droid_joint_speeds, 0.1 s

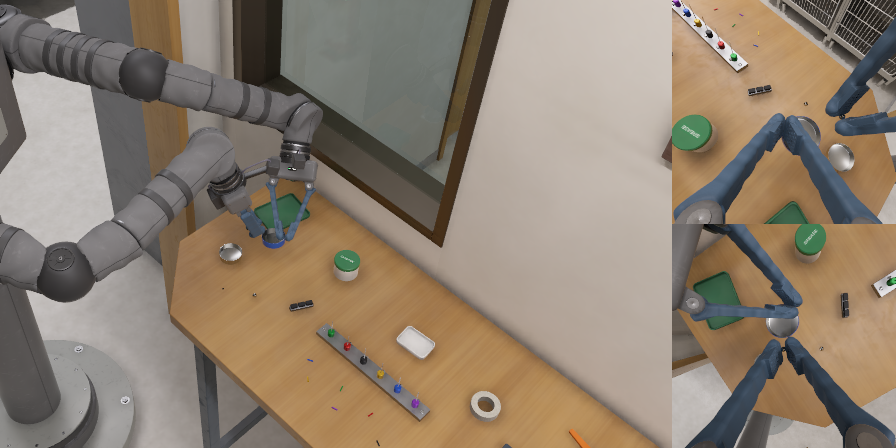R joints 83 8 -79 78 -140 98 3, 625 83 139, 28 20 -94, 58 -82 0, 5. L joints 103 -18 135 62 65 103 -158, 684 107 106, 8 -70 -71, -99 -12 0, 0. Camera 935 -990 1386, -9 67 -74, 97 22 8

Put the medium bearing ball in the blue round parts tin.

[-0.09, -0.14, 0.09, -0.29, -0.10, -0.02, -0.16, 0.95, 0.00, 0.00, 0.00, 0.00, 0.00, 0.00, 0.00, 1.00]
